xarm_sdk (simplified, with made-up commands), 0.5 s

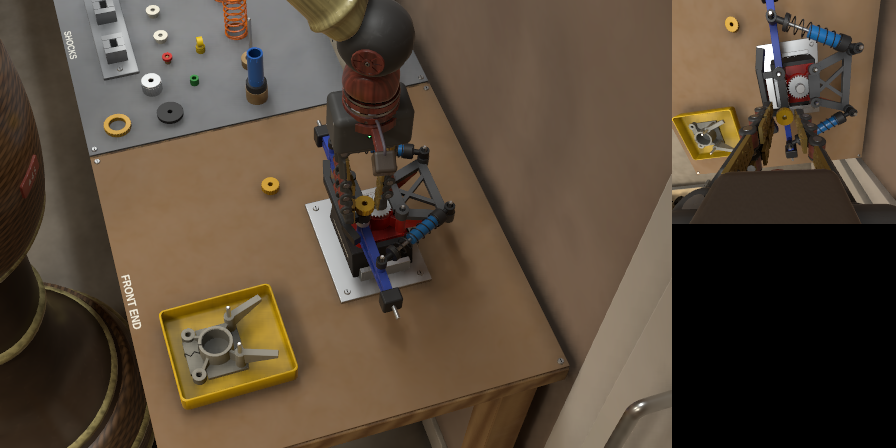R 677 -44 150, 0 -1 -100, 93 36 0, 31. Camera 738 -822 1191, -7 57 -82, 99 15 2
arm.set_servo_cartesian([676.8, -44.0, 149.8, 179.9, 0.4, 111.2])
arm.set_gripper_position(199)

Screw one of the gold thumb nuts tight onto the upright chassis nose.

arm.set_servo_cartesian([676.8, -44.6, 149.4, 180.5, 0.4, 152.7])
arm.set_gripper_position(97)
